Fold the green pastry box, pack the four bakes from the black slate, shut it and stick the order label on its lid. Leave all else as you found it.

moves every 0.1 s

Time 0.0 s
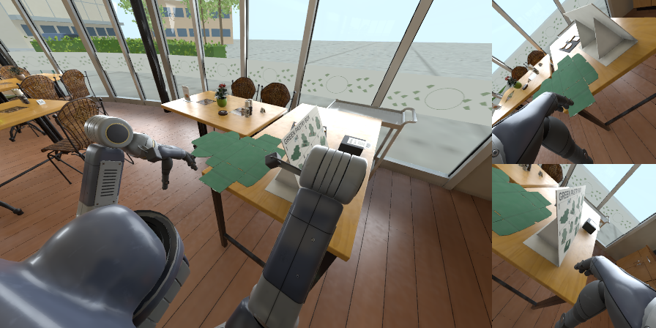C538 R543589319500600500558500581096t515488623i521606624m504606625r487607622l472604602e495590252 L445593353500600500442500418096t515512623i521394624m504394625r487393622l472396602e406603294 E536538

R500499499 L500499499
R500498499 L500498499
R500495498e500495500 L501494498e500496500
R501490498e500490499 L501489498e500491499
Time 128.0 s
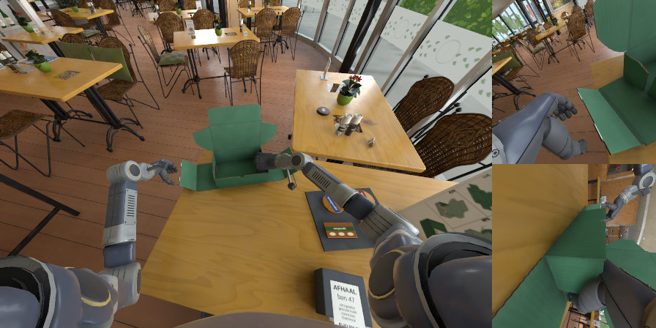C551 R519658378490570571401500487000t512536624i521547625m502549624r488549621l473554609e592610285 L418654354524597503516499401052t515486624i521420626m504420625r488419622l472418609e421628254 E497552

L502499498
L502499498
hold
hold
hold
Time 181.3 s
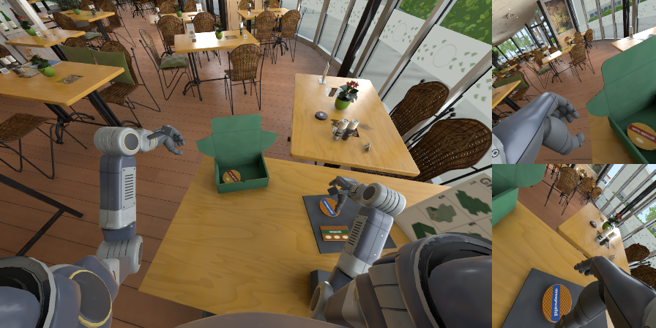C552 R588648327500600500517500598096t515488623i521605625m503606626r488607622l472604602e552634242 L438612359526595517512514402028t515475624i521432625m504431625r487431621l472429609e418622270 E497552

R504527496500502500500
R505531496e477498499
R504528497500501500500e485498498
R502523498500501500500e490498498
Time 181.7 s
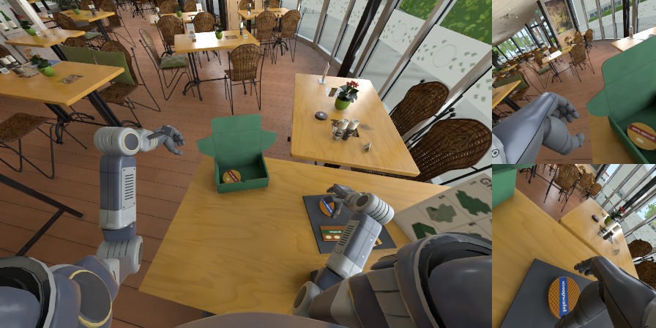C552 R590660326500600500519500598096t515488623i521605625m503606626r488607622l472604602e542633242 L438612359526595517512514402028t515475624i521432625m504431625r487431621l472429609e418622270 E497552

R502519498e493499498
R500515499
R500508499
hold
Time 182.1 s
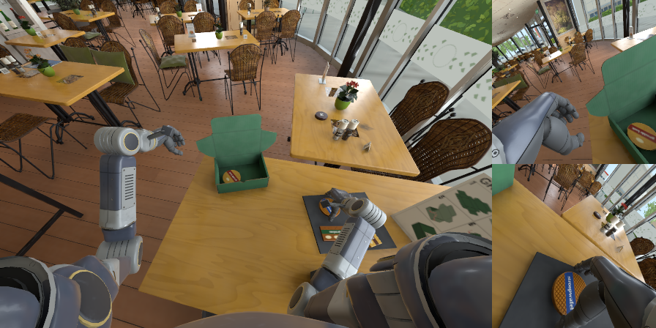C552 R590668326500600500521500598096t515488623i521605625m503606626r488607622l472604602e539633242 L438612359526595517512514402028t515475624i521432625m504431625r487431621l472429609e418622270 E497552

R500500499
Rt500510502i500496501m501496500r500496500l500497502
Ri500495501m501495500r500495500
Rt500509501l500497502
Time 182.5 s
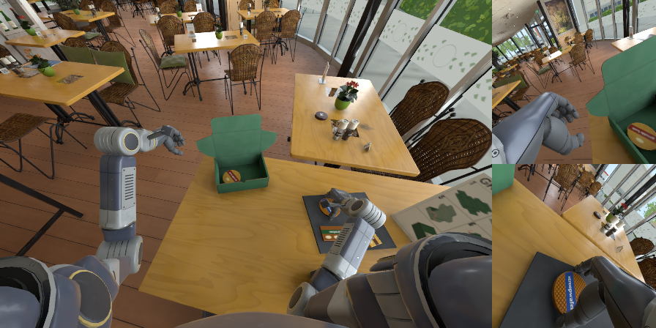C552 R590668326500600500521500598095t515493624i521600626m504604626r488604622l472603603e539633242 L438612359526595517512514402028t515475624i521432625m504431625r487431621l472429609e418622270 E497552

Rt500505500m500496500r500496500l500496502
Rt500504500m500496500r500496500
Rt500499500i501506498r500496500l500497501
Ri501508498m500496500r500496500
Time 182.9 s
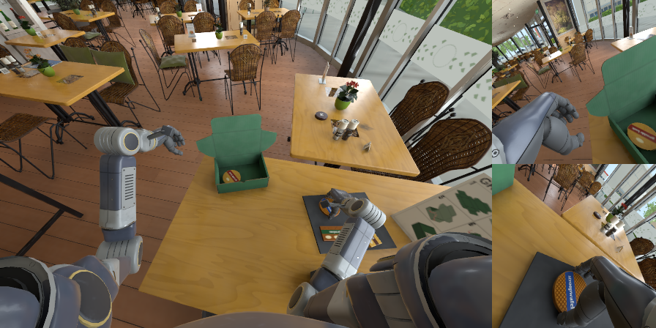C552 R590668326500600500521500598084t515499624i521596627m504599626r488599622l472598605e539633242 L438612359526595517512514402028t515475624i521432625m504431625r487431621l472429609e418622270 E497552

Rm500496500r500496500
Rm500496499r500496500l500494503
Rm500496499r500496500l500486504
Rm500495500r500496500l500487503
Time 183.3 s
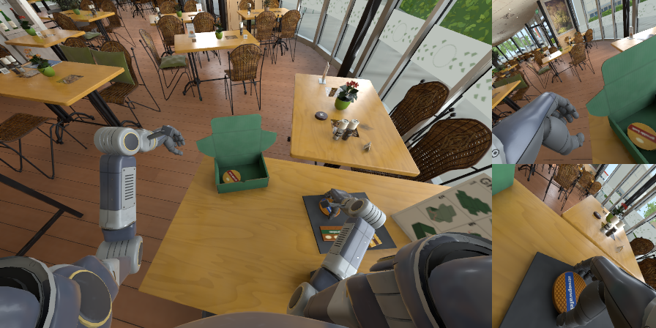C552 R590668326500600500521500598087t515497624i521604625m504594625r488593622l472591608e539633242 L438612359526595517512514402028t515475624i521432625m504431625r487431621l472429609e418622270 E497552

Rm500499500r500501500l500495501
Rt500507501i499497501m500499500r500502500l500510498
Rt500513501i499494501m500498500
Rt500516501i500493502m500496500
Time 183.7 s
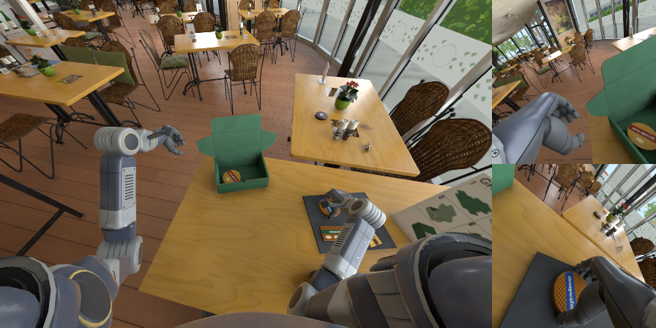C552 R590668326500600500520500598083t516500625i521600626m504595625r488594622l472593608e539633242 L438612359526595517512514402028t515475624i521432625m504431625r487431621l472429609e418622270 E497552

Rt500513501m500494500
Ri500496501m500490500r500498500
Rm500489500l499500500
Rt499511500
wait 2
R500500499
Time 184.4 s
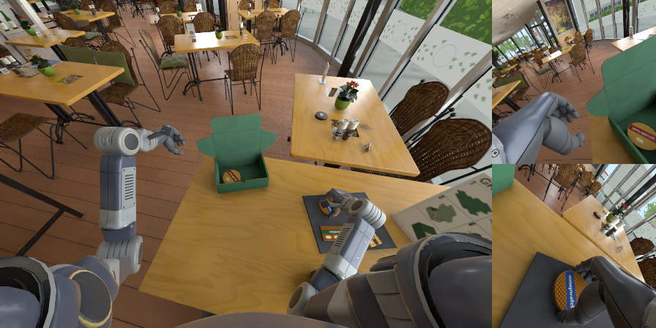C552 R590668326500600500520500598079t516502625i521596627m504595625r488592622l472592608e539633242 L438612359526595517512514402028t515475624i521432625m504431625r487431621l472429609e418622270 E497552

hold
hold
R499487499
R499472499
R500458499
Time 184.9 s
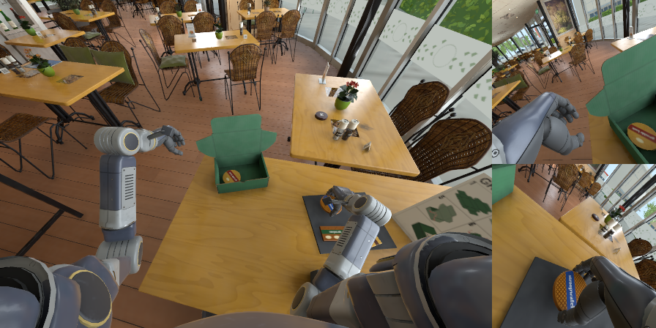C552 R590660326500600500520500598079t516502625i521596627m504595625r488592622l472592608e541633242 L438612359526595517512514402028t515475624i521432625m504431625r487431621l472429609e418622270 E497552

R499451500
R491450504
R480455510500499500500
R465470519500495500500
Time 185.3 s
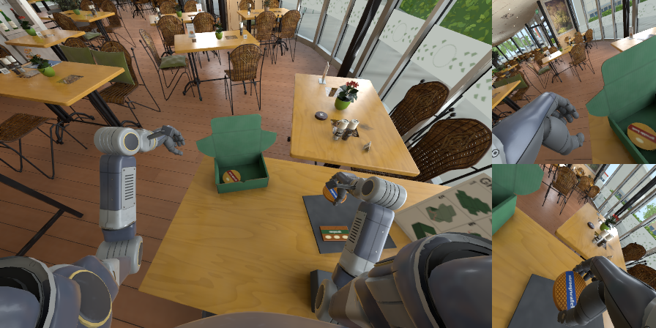C552 R583640329501600500519499598079t516502625i521596627m504595625r488592622l472592608e556634244 L438612359526595517512514402028t515475624i521432625m504431625r487431621l472429609e418622270 E497552

R451484527500491500500
R444493531500490501500e534493521
R442498531500491501500e532491527
R443500531500492500500
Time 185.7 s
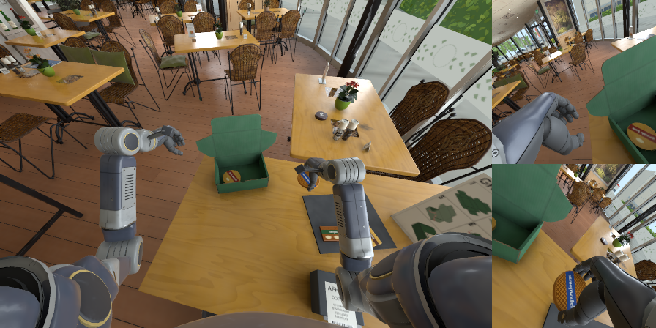C552 R559637343501600499505501600079t516502625i521596627m504595625r488592622l472592608e571631253 L438612359526595517512514402028t515475624i521432625m504431625r487431621l472429609e418622270 E497552

R442500532500492500500t498512501m501490500l500501500
R442500532501492501500
R442500532501491501500
R442500531501490501500
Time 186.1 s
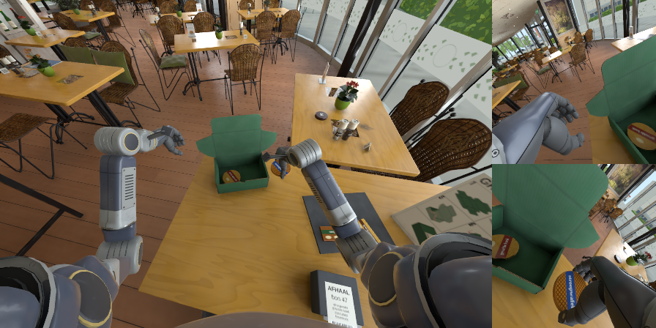C552 R536638356501600499493501600079t514502625i521596627m504595625r488592622l472593608e577624274 L438612359526595517512514402028t515475624i521432625m504431625r487431621l472429609e418622269 E497552

R442500530501491501500e491479546
R444503525501494501500e484481540
R449506518e478486531
R461507510
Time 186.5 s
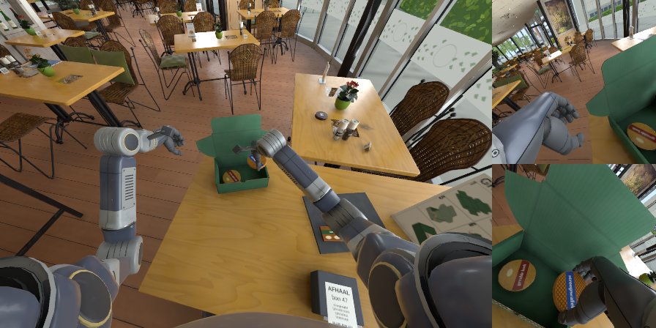C552 R509640367501600499484501599079t514502625i521596627m504595625r488592622l472593608e570616291 L438612359526595517512514402028t515475624i521432625m504431625r487431621l472429609e418622269 E497552

R475506505t500512500
R489504501
hold
hold
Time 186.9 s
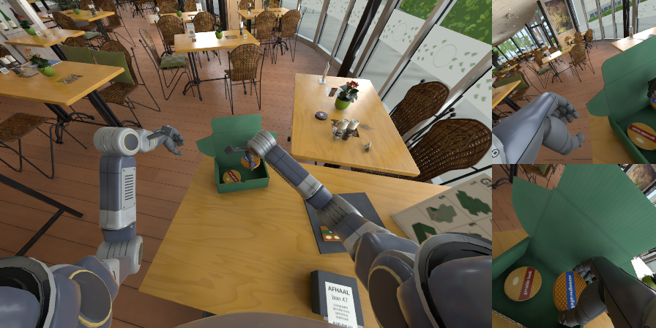C552 R504641368500600500484500599079t514502625i521596627m504595625r488592622l472593608e566615294 L438612359526595517512514402028t515475624i521432625m504431625r487431621l472429609e418622269 E497552

R501499500
R501501500
R501509500
R501519500t501512501
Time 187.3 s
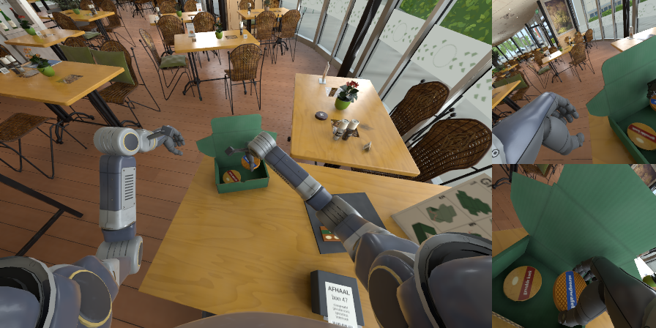C552 R504644369500600500484500599079t514502625i521596627m504595625r488592622l472593608e566615294 L438612359526595517512514402028t515475624i521432625m504431625r487431621l472429609e418622269 E497552

R501527500
R501530500
R500531500
R500530500e499505493
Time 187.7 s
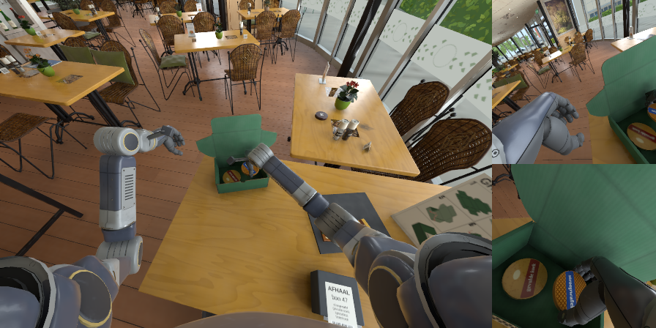C552 R504658369500600500484500599079t516502625i521596627m504595625r488592622l472593608e565619289 L438612359526595517512514402028t515475624i521432625m504431625r487431621l472429609e418622269 E497552

R500528499e500504495
R501523499e499503495
R501519498e498503496
R500514499t500509500m501492500e499502498
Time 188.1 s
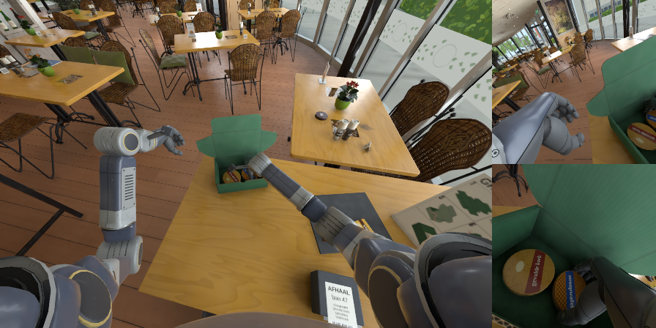C552 R504667369500600500484500599079t516502625i521596627m504595625r488592622l472593608e565620287 L438612359526595517512514402028t515475624i521432625m504431625r487431621l472429609e418622269 E497552

R500507499t500503500i500499500m500497500e499501499
Rt500499500i500501500m500501500r500501500l500501500e500499500
Rt500498500i500503499m500502500r500503500l500502499
Rt500497500i500503499m500503500r500504500l500503499
